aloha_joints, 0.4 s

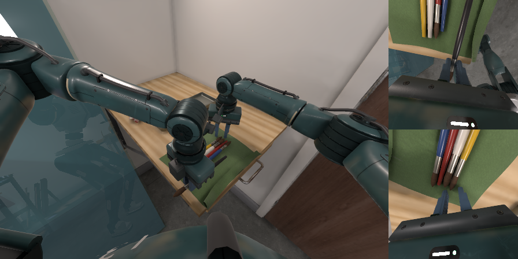R joints 80 8 -81 61 77 -92 -124, 558 -33 835, 0 0 -100, 8 100 0, 24. L joints 103 25 -103 125 96 -77 57, 313 51 876, -1 0 -100, -64 -77 0, 13. Torso joints 314. Base. Head 8 42. Camera 112 12 1248, 74 10 -67, 14 -99 0
[1.800, 0.439, -1.804, 2.175, 1.676, -1.348, 1.000, 0.12, 1.394, 0.148, -1.407, 1.063, 1.348, -1.605, -2.163, 0.22, 0.314, 0.000, 0.000, 0.000, 0.139, 0.731]

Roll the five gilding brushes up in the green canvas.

[1.800, 0.439, -1.803, 2.175, 1.676, -1.348, 1.000, 0.09, 1.392, 0.142, -1.405, 1.079, 1.348, -1.613, -2.134, 0.22, 0.314, 0.000, 0.000, 0.000, 0.139, 0.731]
